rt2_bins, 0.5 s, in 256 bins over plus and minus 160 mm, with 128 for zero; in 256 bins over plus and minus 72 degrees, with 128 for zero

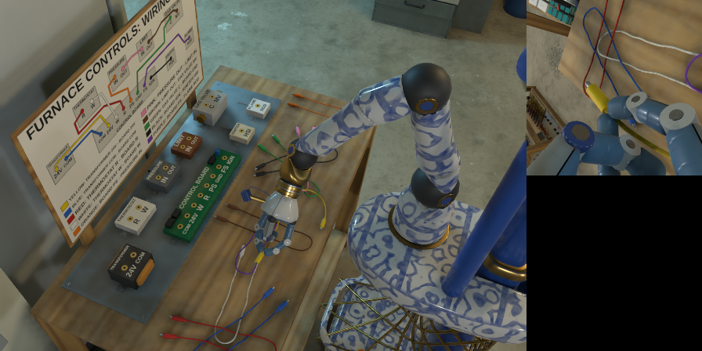R 383 283 998, 7 69 -72, -9 -72 -69, 13, tips 0 28 102, 8 -2 142, -8 -2 142. Base. Camera 125 877 2071, 26 -58 -77, -91 -41 1

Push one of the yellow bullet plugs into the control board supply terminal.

0 112 227 128 125 128 126 229 128 128 128 128 128 128 128 128 128 128 128 128
